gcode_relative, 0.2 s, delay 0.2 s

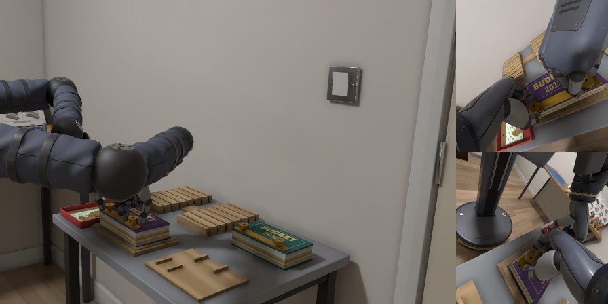R 471 -112 77, 0 1 -100, -65 76 1, 16, tips 15 25 124, 15 69 125, 7 43 74, -10 40 66, -22 39 60. L 449 7 78, 0 -1 -100, -96 -28 0, 16, tips 15 -25 125, 15 -70 125, 6 -43 74, -10 -40 66, -21 -39 60. Base. Camera 104 -1150 482, 50 84 -21, 86 -51 4

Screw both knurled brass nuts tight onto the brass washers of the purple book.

T1 G91 G1 X0.0 Y0.0 Z0.0 A0.0 B0.1 C-0.8 S0.0
T1 M100 (thumb) 2.1 23.5 -8.6
T1 M100 (index) 3.6 -22.4 -8.5
T1 M100 (middle) 0.0 -0.2 -2.4
T1 M100 (ring) 0.0 0.6 -2.5
T1 M100 (little) 0.6 1.0 -1.6
T2 G91 G1 X0.0 Y0.0 Z0.0 A0.0 B-0.1 C-0.6 S0.0
T2 M100 (thumb) 1.9 -20.4 -7.4
T2 M100 (index) 2.7 16.8 -6.4
T2 M100 (middle) 0.1 0.0 -2.1
T2 M100 (ring) 0.0 0.1 -1.7
T2 M100 (little) -0.3 0.4 -1.8
